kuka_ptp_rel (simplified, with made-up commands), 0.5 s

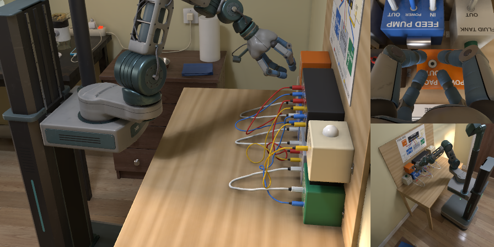R joints 17 -79 17 111 39 19 -12, 608 247 985, 70 5 -71, 44 75 50, 32, tips 0 -26 158, 26 0 158, 0 25 158, -25 0 157. Torso joints 556. Base. Camera 676 -1212 1551, -24 85 -47, 97 25 -5

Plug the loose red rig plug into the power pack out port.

PTP_REL {A1 0.17, A2 -2.41, A3 -1.89, A4 2.94, A5 0.23, A6 0.93, A7 2.29}
GRIP(37.3)
SET_thumb({thumb_x 0.0, thumb_y -1.0, thumb_z 0.0})
SET_index({index_x 1.0, index_y 0.0, index_z 0.0})
SET_middle({middle_x 0.0, middle_y 1.0, middle_z 0.0})
SET_ring({ring_x -1.0, ring_y 0.0, ring_z 0.0})
